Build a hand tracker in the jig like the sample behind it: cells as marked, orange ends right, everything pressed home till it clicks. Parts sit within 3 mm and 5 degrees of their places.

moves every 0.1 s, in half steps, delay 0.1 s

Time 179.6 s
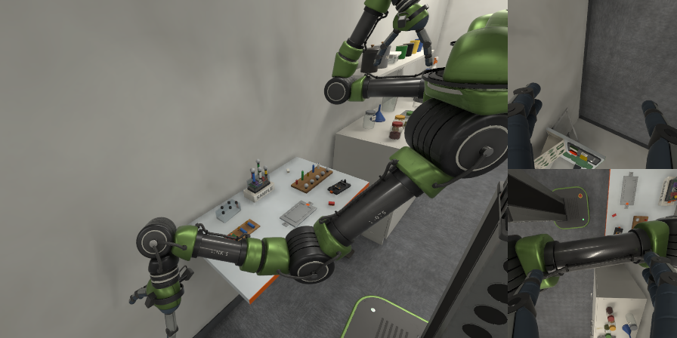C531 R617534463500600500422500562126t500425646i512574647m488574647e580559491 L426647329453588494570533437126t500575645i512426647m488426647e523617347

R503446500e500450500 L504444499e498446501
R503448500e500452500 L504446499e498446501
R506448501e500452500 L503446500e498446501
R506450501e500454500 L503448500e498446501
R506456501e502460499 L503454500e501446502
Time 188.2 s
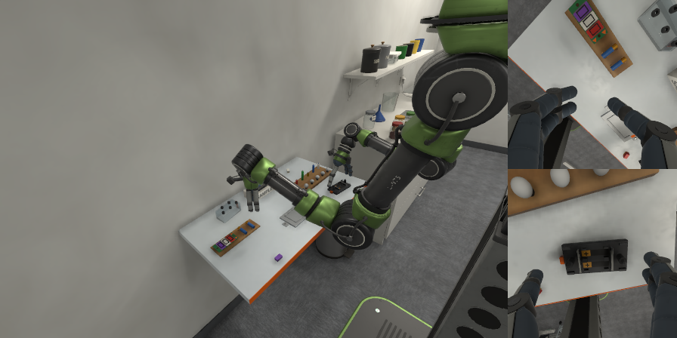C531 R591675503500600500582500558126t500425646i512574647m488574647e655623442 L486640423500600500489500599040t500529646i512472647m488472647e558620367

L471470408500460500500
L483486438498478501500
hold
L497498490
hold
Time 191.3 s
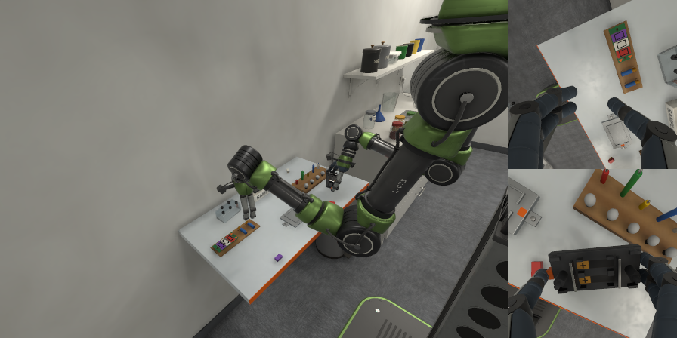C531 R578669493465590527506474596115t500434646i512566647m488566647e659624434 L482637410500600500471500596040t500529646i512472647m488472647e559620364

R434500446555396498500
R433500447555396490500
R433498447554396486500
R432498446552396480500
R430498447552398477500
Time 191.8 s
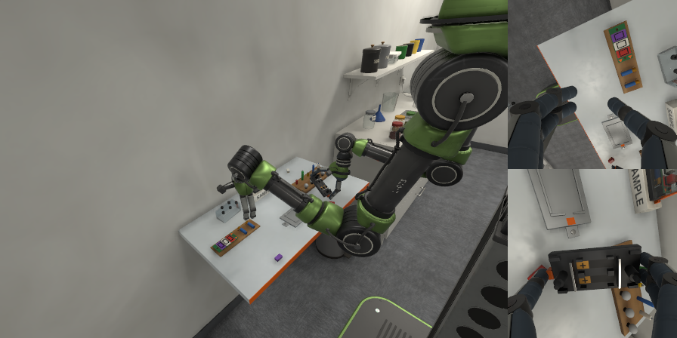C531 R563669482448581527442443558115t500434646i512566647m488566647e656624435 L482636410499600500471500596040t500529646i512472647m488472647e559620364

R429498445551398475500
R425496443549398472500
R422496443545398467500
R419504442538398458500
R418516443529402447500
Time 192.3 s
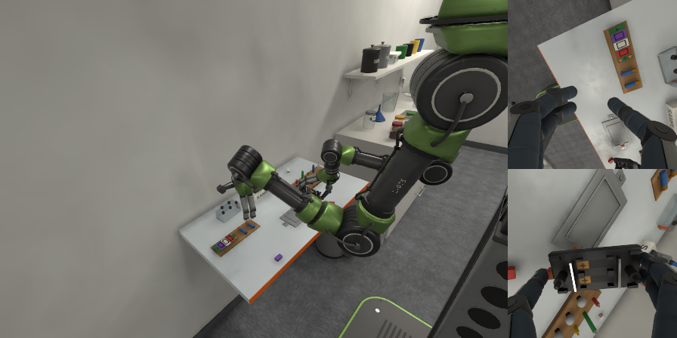C531 R547669470448584516415451482115t500434646i512566647m488566647e642622436 L482636410499600500471500596040t500529646i512472647m488472647e559620364

R429532453516412437500
R446542465502430427500
R468546479493450429500
R483542490490468441500
R495534494491482460500
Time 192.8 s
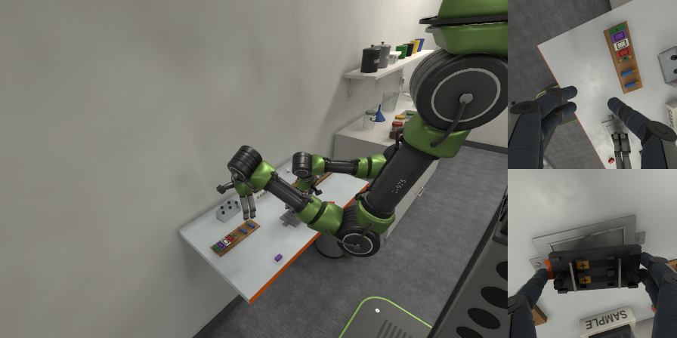C531 R535677462486599502425491434115t500434646i512566647m488566647e613610438 L482637410500600500471500596040t500529646i512472647m488472647e559620364

R502520499495492479500
R504508499
hold
R504498499500500500500
hold
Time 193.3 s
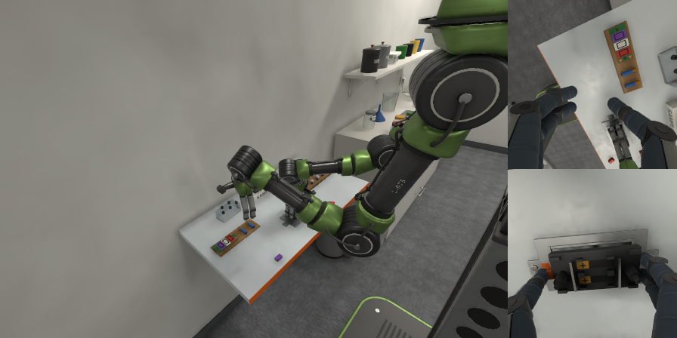C531 R535681461499600499429499430115t500434646i512566647m488566647e607606439 L482636410500600500471500596040t500529646i512472647m488472647e559620364

hold
R504498502
R507498503504500502500
R508498504511500505500
R507498503519500506500
R506500501517500507500
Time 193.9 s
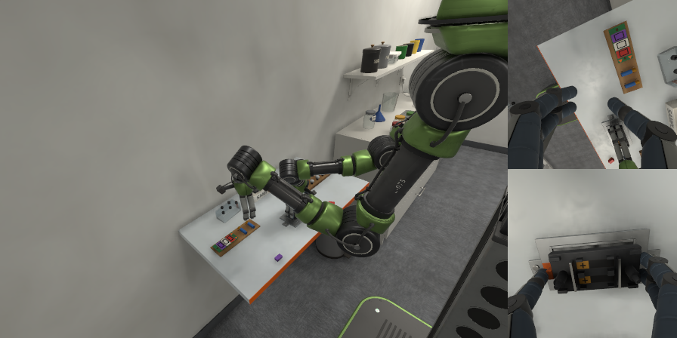C531 R535681462498600502429500430115t500434646i512566647m488566647e609608438 L482637410500600500471500596040t500529646i512472647m488472647e559620364

R504504499
R504506495
R501504492
R503504493496500498500
R502504496489500495500
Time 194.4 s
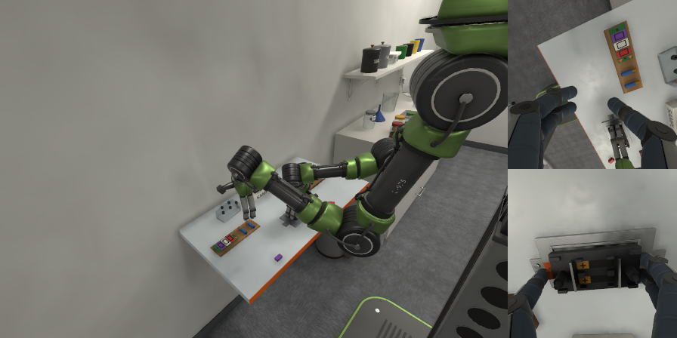C531 R536682461496600508429503430115t500434646i512566647m488566647e610608436 L482637410500600500471500596040t500529646i512472647m488472647e559620364

R502504503487500495500
R502504506485500496500
hold
hold
hold
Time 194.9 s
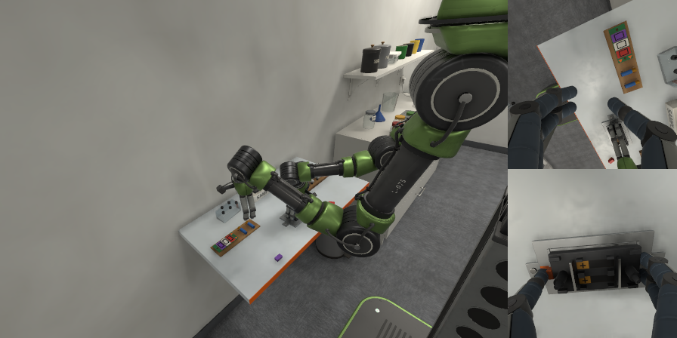C531 R535683462499600500429499430115t500434646i512566647m488566647e607607439 L482637410500600500471500596040t500529646i512472647m488472647e559620364

hold
R503500500500500500500
Rt500513502i500489502m500489502 L503498500500502500500t500496500i500504500m500504500
Rt500505501i500496501m500496501 L499500513505518511500t500495500i500506500m500506500
R503502500t500499500i500501500m500501500 L494504526511542522500t500495500i500506500m500506500
R502500499t500498500i500502500m500502500 L491512536513568535500t500496499i500504499m500504499
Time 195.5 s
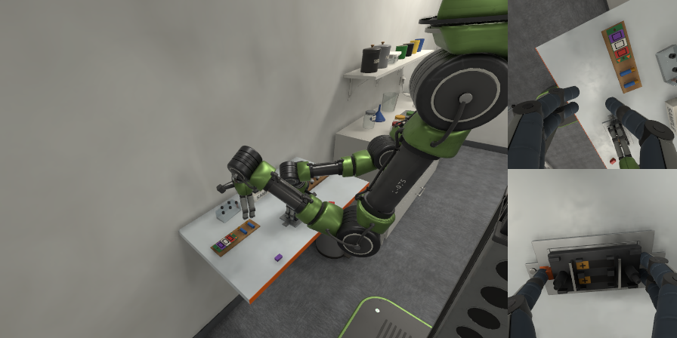C531 R535683462499600500429499430117t500433646i512567647m488567647e607607439 L481637412495600502480497598031t500524646i512477647m488477647e559621364

R502496499t500497500i500503500m500503500 L489518540513588545500t500487496i500510497m500510497
R502482499t500497501i500504501m500504501 L489526540507600551500t500499500i500501500m500501500
R503468500t500495500i500504500m500504500 L491530536501606553500
R512460503503498515500t500496500i500503500m500503500 L493532532492608555500t500505502
R522456506508492531500 L495534528486606557500
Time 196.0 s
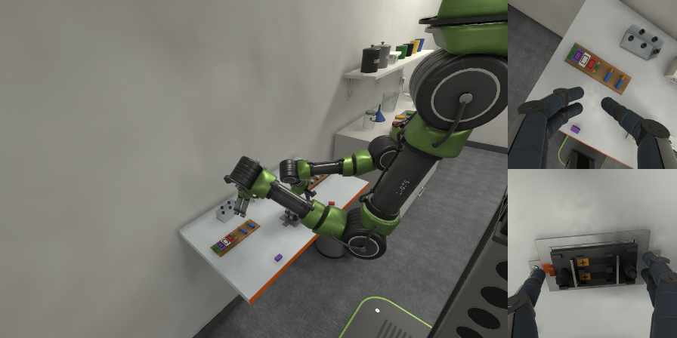C531 R535679462497600500429498430126t500426646i512573647m488573647e609608438 L478642420468593519549499587025t500522645i512480647m488480647e562621363

R545436515512482538500t500499500 L498534524480604558500
R566410524516468533500 L500534520474602560500
R586394534516456516500 L501534519468598562500
R599396542516448501500 L498536518464596563500
R611416551512442486500 L498538518457594560500
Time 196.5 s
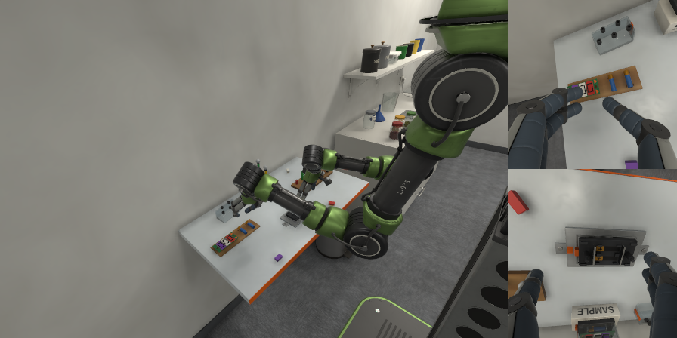C531 R548662467478597506448493415126t500425646i512574647m488574647e635620436 L477650424449580533585542531026t500522645i512479647m488479647e564622364

R620436557512438479500 L496538518449594556500
R629456560509436474500 L496536518443594551500
R633468562504438475500 L496534518437592545500
R632478560501444477500 L496534518432592536500
R624484556498452480500 L496534518428592530500
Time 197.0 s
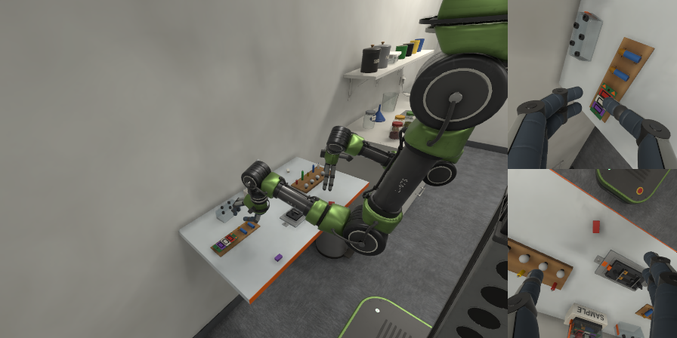C531 R573653479492600503489502401126t500425646i512574647m488574647e654624434 L475658428446575538560566455026t500522645i512479647m488479647e564621367

R605490547497464482500 L494534519426594521500
R584494538496474488500 L493534517427594511500
R555498525497484492500 L491534519429596504500
L491536519432598497500
L491538519434600491500
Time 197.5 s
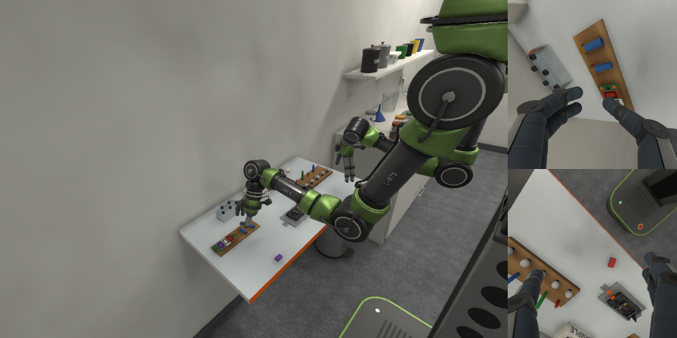C531 R590651487500600500508500400126t500425646i512574647m488574647e663624431 L473666432463589528504532405026t500522645i512479647m488479647e558618376

L491540519438602486500
L490542520445600478500
L491544521450596472500
L491542519460580472500
L493538515471562474500
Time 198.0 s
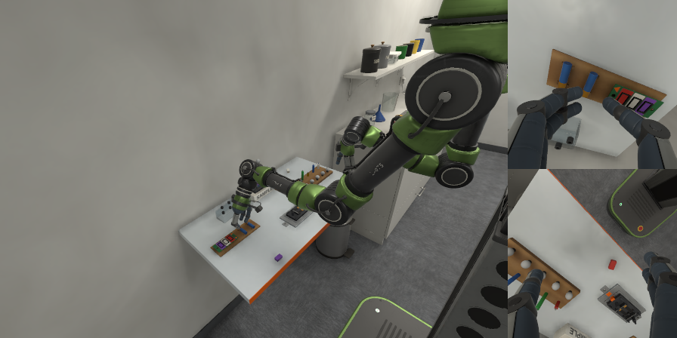C531 R590651487500600500508500400126t500425646i512574647m488574647e663624431 L471675436491599507441501419026t500522645i512479647m488479647e549611387

L496526508483538483500
hold
L502504499498506497500
hold
hold
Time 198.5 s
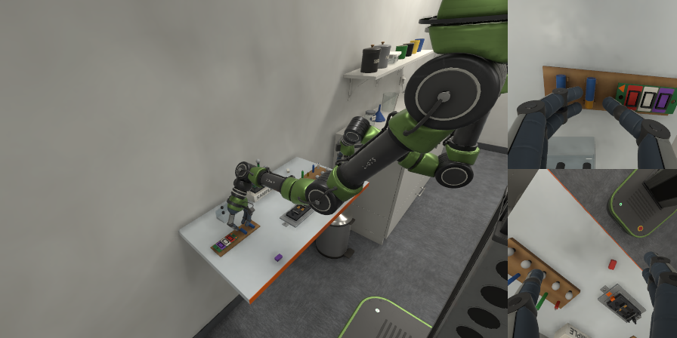C531 R590651487500600500508500400126t500425646i512574647m488574647e663624431 L471679437500600500429500430026t500522645i512479647m488479647e545608391

hold
hold
L504508502
L507518503
L507522503
L506520501t500496500i500505500m500505500
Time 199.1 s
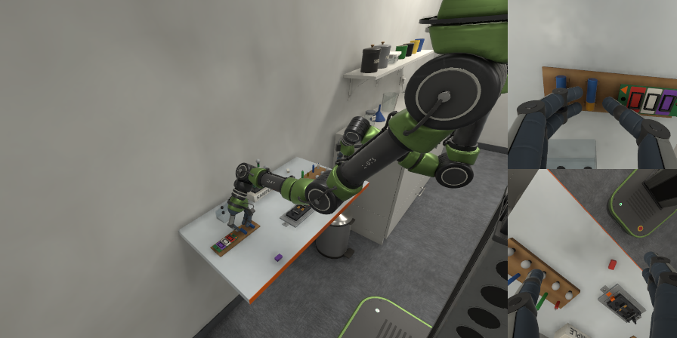C531 R590652487500600500508500400126t500425646i512574647m488574647e663624431 L472681438500600500429500430026t500522645i512479647m488479647e545608391

L503516500t500495500
L502514499t500495500i500506500m500506500
L502510499i500502500m500502500
Lt500496499i500504499m500504499
Lt500498500i500502500m500502500
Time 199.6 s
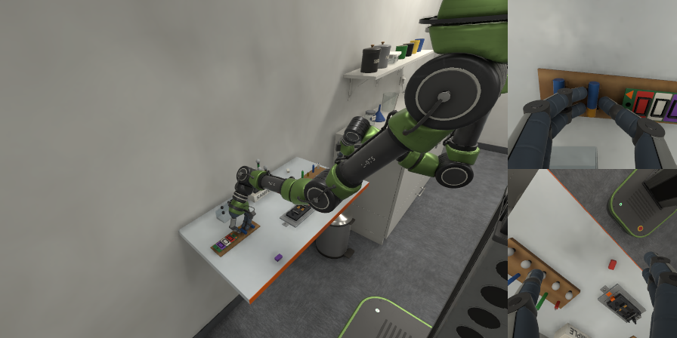C531 R590652487500600500508500400126t500425646i512574647m488574647e663624431 L472684438500600500429500430014t500516645i512485647m488485647e544607392

Lt500495498i500505498m500505498
Lt500501500i500501500m500501500
Lt500500501
Lt500500501
L502486499t500495498i500504499m500504499
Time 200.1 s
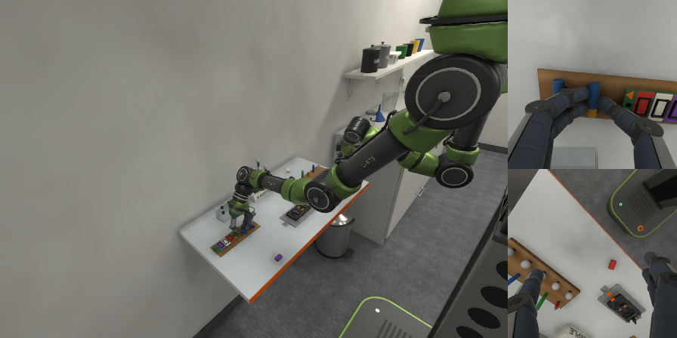C531 R590652487500600500508500400126t500425646i512574647m488574647e663624431 L472684438500600500429500430011t500515646i512487646m488487646e544607392

L503468498t500491496i500507497m500507497
L511444502500512500500t500495497i500504498m500504498
L525428507500526500500t500504502i500497501m500497501
L560430521500550500500i500495502m500495502
L597444536501570502500
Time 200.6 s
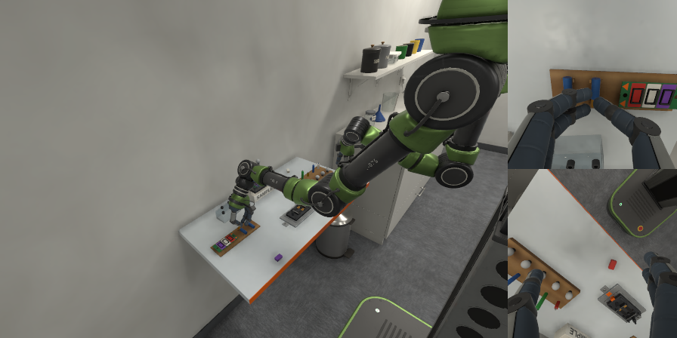C531 R590652487500600500508500400126t500425646i512574647m488574647e663624431 L475674440500600500420500440007t500513645i512489646m488489646e550611388

L624466546501590502500
L636482552501602502500
L639494553500610500500
L639498553502610499500
L639500553502610499500
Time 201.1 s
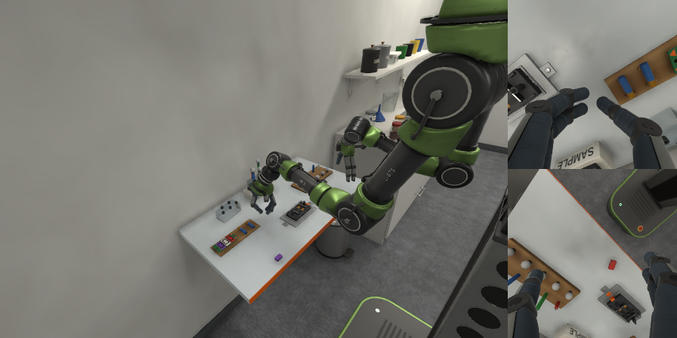C531 R590651487500600500508500400126t500425646i512574647m488574647e663624431 L502670450500600500400500506010t500514646i512487646m488487646e568620377

L640500555502608499500
L636502552503596500500
L627508549503580498500
L598520538503558498500
L567532525502536499500
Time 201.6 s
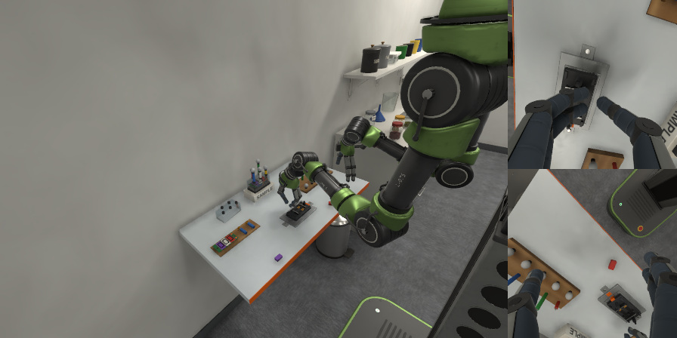C531 R590651487500600500508500400126t500425646i512574647m488574647e663624431 L528671461500600501424500565010t500514646i512487646m488487646e576623370

L538530512502518499500
L518518504502508499500
hold
hold
hold
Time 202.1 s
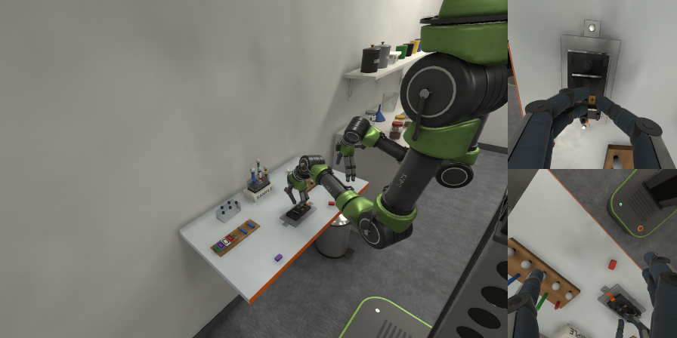C531 R590652487500600500508500400126t500425646i512574647m488574647e663624431 L533675463501600501430500572010t500514646i512487646m488487646e577623369

L500496500t500503500i500496500m500496500
L500492500t500508500i500492500m500492500
L500476500
L495462496500498500500
L468466483500484500500
L432478470500464500500
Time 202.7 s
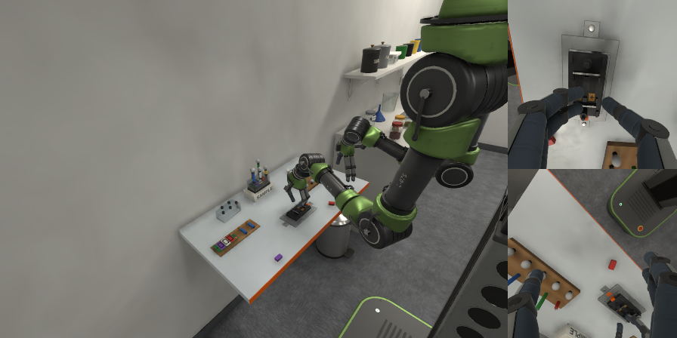C531 R590652487500600500508500400126t500425646i512574647m488574647e663624431 L533671463501600502430500571025t500522646i512480646m488480646e577623370

L394496455499434498500
L370504446498408501500
L360512443498390501500
L360516443498382501500
L360520443498378501500
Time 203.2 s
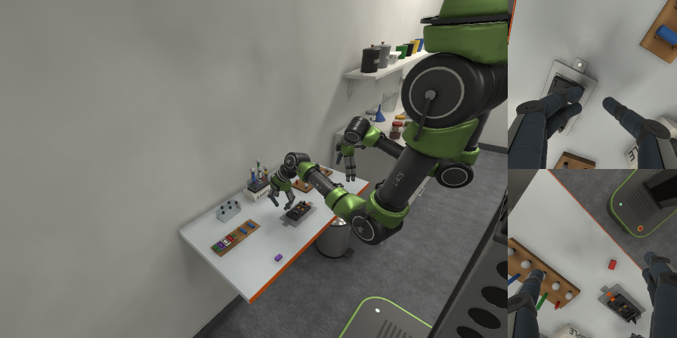C531 R590652487500600500508500400126t500425646i512574647m488574647e663624431 L510671453501600501403501524026t500522646i512479646m488479646e569621376

L362524442497378502500
L359526441497384502500
L363526443497394502500
L382526449498418501500
L409522459498444501500
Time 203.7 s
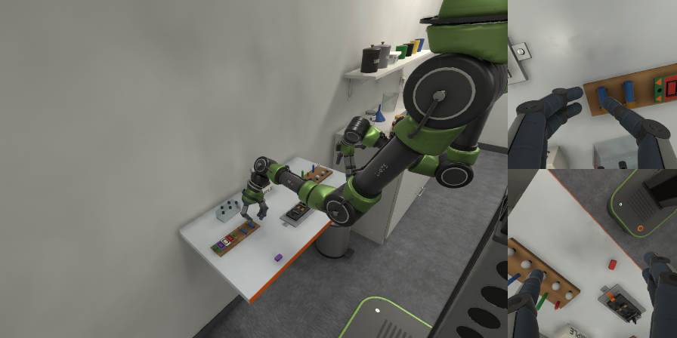C531 R590652487500600500508500400126t500425646i512574647m488574647e663624431 L481677442500600501417501445026t500522646i512479646m488479646e551612388

L447514474498470501500
L476506488498486501500
hold
hold
hold
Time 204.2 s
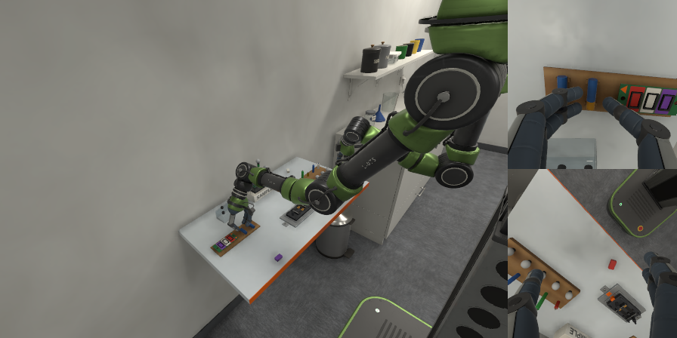C531 R590651487500600500508500400126t500425646i512574647m488574647e663624431 L471680438500600500429500430026t500522646i512479646m488479646e545608391

L502498499
L502506499
L501522502
L501530502t500495500i500504500m500504500
L501528502
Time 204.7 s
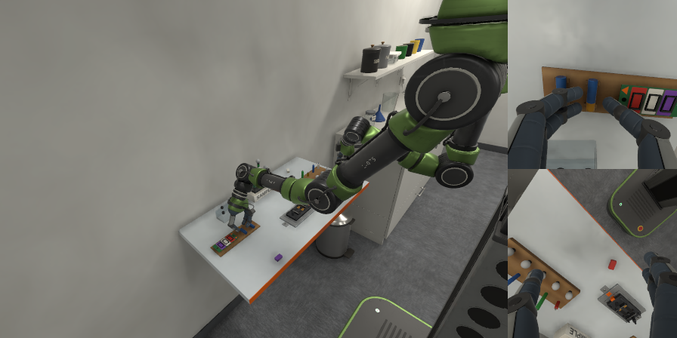C531 R590651487500600500508500400126t500425646i512574647m488574647e663624431 L471682438500600500429500430024t500521646i512480646m488480646e544607392

L502520499t500495500i500504500m500504500
Lt500496500i500504500m500504500
L502502499t500498499i500501500m500501500
Lt500493497i500505498m500505498
Lt500487495i500509497m500509497
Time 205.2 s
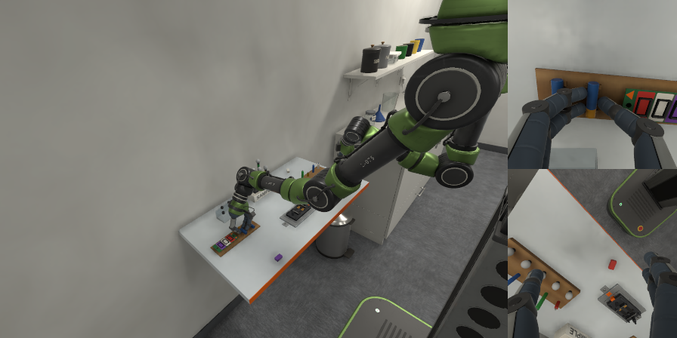C531 R590651487500600500508500400126t500425646i512574647m488574647e663624431 L471685438500600500429500430012t500514644i512485646m488485646e544607392

Lt500488495i500510497m500510497
L502496499i500509497m500509497
L502482499t500490496i500509497m500510497
L502468499
L506456501500506500500
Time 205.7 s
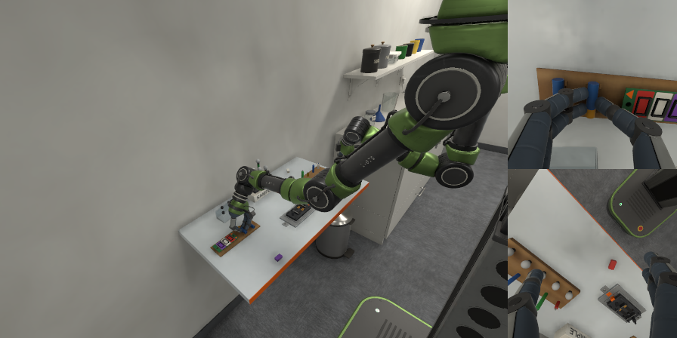C531 R590652487500600500508500400126t500425646i512574647m488574647e663624431 L471683438500600500428500430008t500511644i512487646m488487646e544607392

L514452502500512500500
L531446509500526500500
L553444519500538500500
L584458531501560502500t500491497i500508497m500508497
L609476542501578502500t500492497
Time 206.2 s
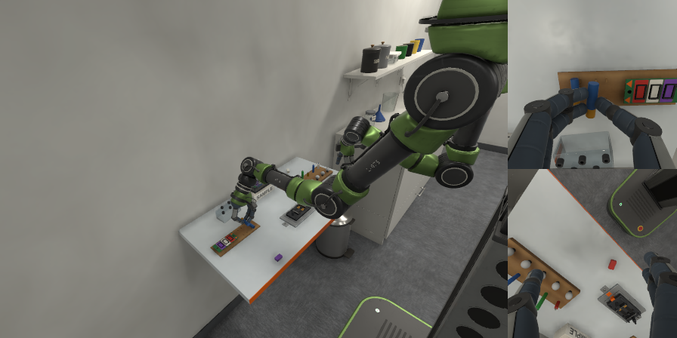C531 R590652487500600500508500400126t500425646i512574647m488574647e663624431 L478673441500600500416500446008t500512644i512487646m488487646e552613387

L629490550503596500500t500491497
L637494554502608499500
L636498552502610499500
L631498552502606499500
L623500547502598499500t500493497i500506498m500506497
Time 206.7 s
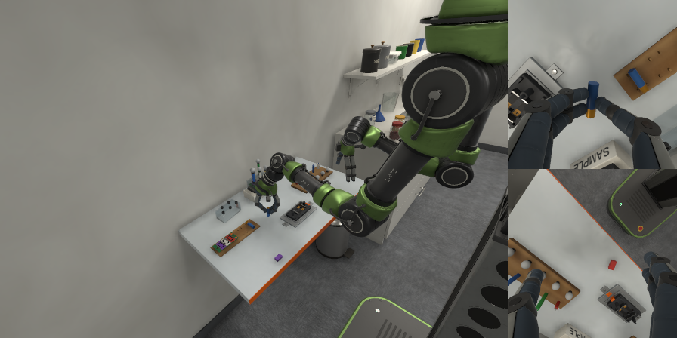C531 R590651487500600500508500400126t500425646i512574647m488574647e663624431 L506672452500600501401500517008t500512644i512487646m488487646e569620376

L616500545502588499500t500494498m500506498
L604500539502574499500t500495498i500505498m500505498
L592502535503560498500
L578508530503546498500
L565516525502534499500
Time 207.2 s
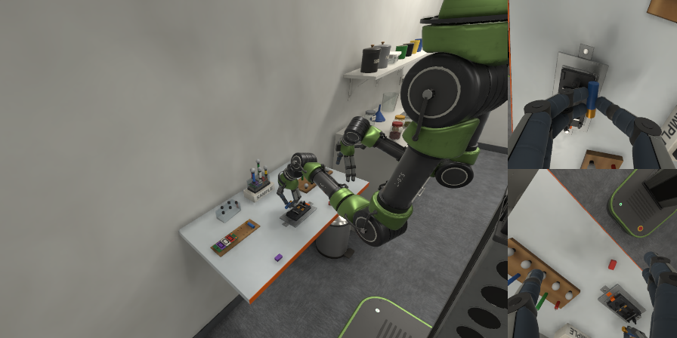C531 R590652487500600500508500400126t500425646i512574647m488574647e663624431 L527672461501600501423500564008t500512644i512487646m488487646e575622371

L543524516502522499500
L526526509i500505499
L512520503
hold
hold
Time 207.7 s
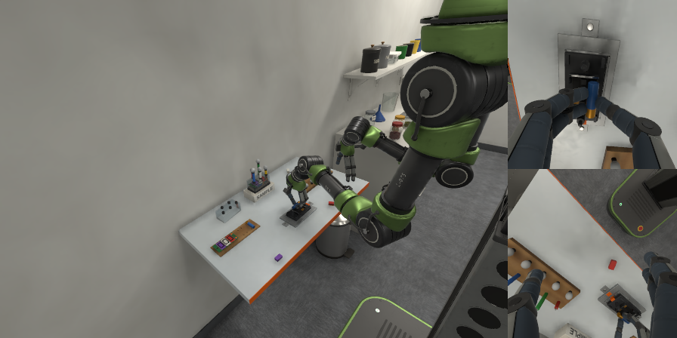C531 R590652487500600500508500400126t500425646i512574647m488574647e663624431 L532676464502600501430500571008t500512644i512487646m488487646e576623370

hold
Lt500496499i500504499m500504499
hold
L500500497498502501500t500497499i500503499m500503499
L502502496498502504500t500497499
L503506498t500498499i500502499m500502499
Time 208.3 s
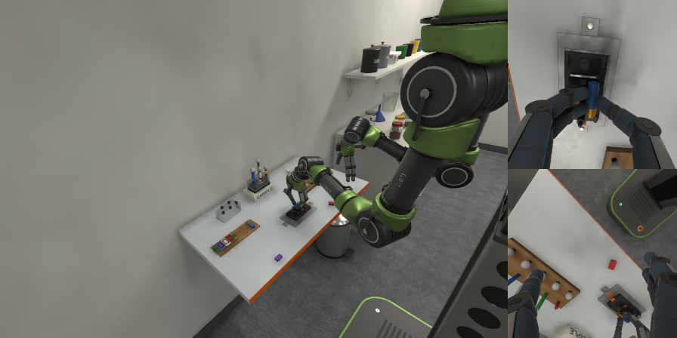C531 R590652487500600500508500400126t500425646i512574647m488574647e663624431 L533677463501600501430500571009t500513645i512487647m488487646e577623370

L503510498t500499499i500501499m500501499
L502512499t500499500m500501500
L500510497501500502500t500499500
Lt500503501i500499501m500499501
L500504497t500503501
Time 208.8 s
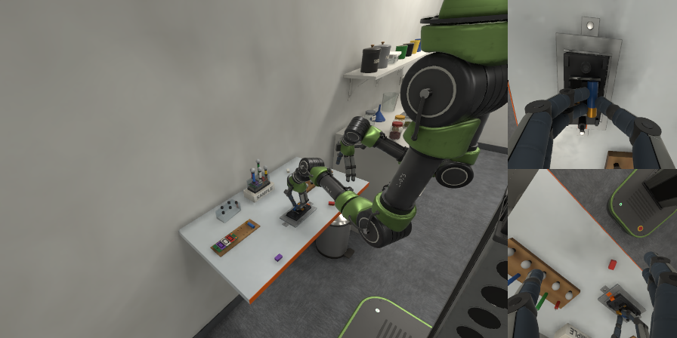C531 R590651487500600500508500400126t500425646i512574647m488574647e663624431 L533679463500600501430499572008t500512645i512488646m488487646e577623370

Li500499501
hold
Lm500499501
hold
Lt500502500i500496501m500496501
hold
L502500499i500495501m500495501
L502494496
